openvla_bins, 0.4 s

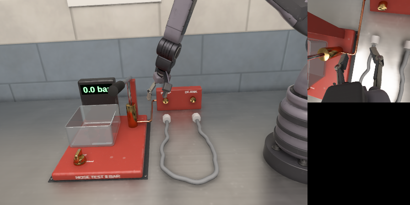R 13 -26 809, -17 68 71, 92 -15 36, 50. Camera 461, -5 -91 -42

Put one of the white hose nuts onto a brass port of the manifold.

141 151 147 129 181 143 138
